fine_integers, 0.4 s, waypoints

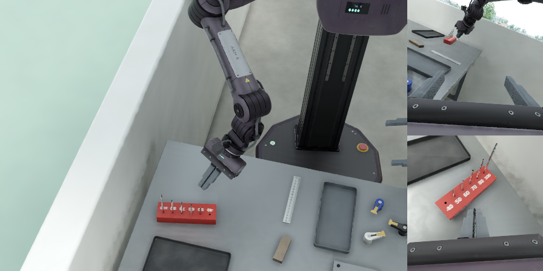R 585 -437 73, 35 -51 -79, -62 -76 21, 3. L 438 79 111, 3 -99 -11, -97 -6 25, 110. Camera 1531 -391 1437, -63 -3 -77, -6 100 1
58462,-43666,7271,25214,-7984,7255,267,43791,7909,11125,14298,-10659,10004,11000

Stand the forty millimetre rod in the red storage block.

61472,-42277,8114,22962,-8475,10503,0,43801,7923,11106,14297,-10666,10014,11000
